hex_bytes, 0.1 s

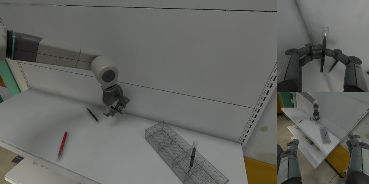R 180 154 -75, -24 35 91, 88 -32 35, 126, tips 0 -75 146, 12 74 147, -12 74 147. L -95 452 559, 8 96 27, -62 26 -74, 4, tips 0 13 129, 12 -9 131, -12 -9 130. Camera 523, 0 53 85, 100 0 0

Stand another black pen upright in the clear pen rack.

80080080080080080000080080080080080080080080080083D7D67AA87885F77FFFF800800800800800800800800800
